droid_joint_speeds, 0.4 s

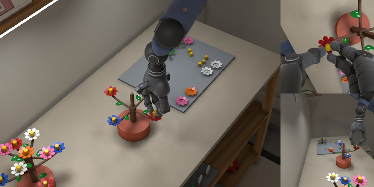R joints 121 9 -114 104 -66 25 -140, 691 95 179, 1 -1 -100, 80 -60 1, 3, tips 0 -13 177, 15 15 179, -15 10 177. Torso joints 551. Base. Camera 306 1153 1390, 27 -65 -71, -93 -36 -3

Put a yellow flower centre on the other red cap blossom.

[-0.02, 0.00, -0.01, 0.01, 0.01, -0.03, 0.01, 1.00, 0.000, 0.000, 0.000, 0.000, 0.000, 0.000, 0.000, 0.000, 0.000, 0.000, 0.000, 0.000, 0.000]
